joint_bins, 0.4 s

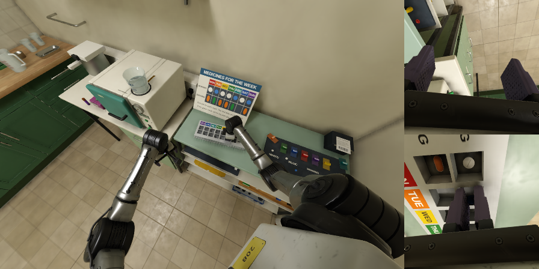R joints 4 22 12 86 20 -95 -51, 411 -463 923, 0 0 -100, -61 79 0, 11. L joints 51 -1 -64 74 45 -100 62, 512 -76 1077, 0 0 -100, 0 100 0, 94. Torso joints 582. Base. Camera 209 -45 1715, 37 -34 -87, -67 -74 0

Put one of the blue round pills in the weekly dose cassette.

128 128 128 128 128 128 128 70 128 128 128 128 128 128 128 255 128 128 128 128
